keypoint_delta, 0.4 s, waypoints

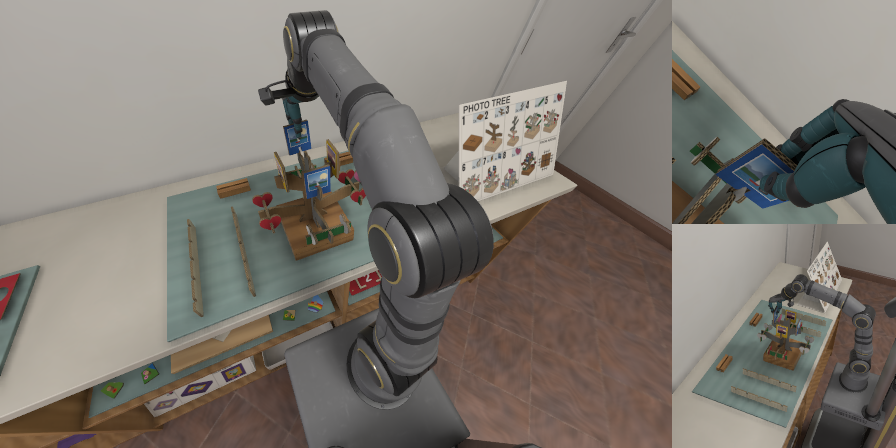R -87 293 504, 1 100 0, -40 0 92, 3, tips 12 31 105, 17 45 106, 3 47 105. Base. Head -23 51. Camera 577, 0 78 63, 100 0 0

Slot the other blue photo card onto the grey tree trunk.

R504507497490500506496499499t500506498i500496498m500498499 B500500500 E501500
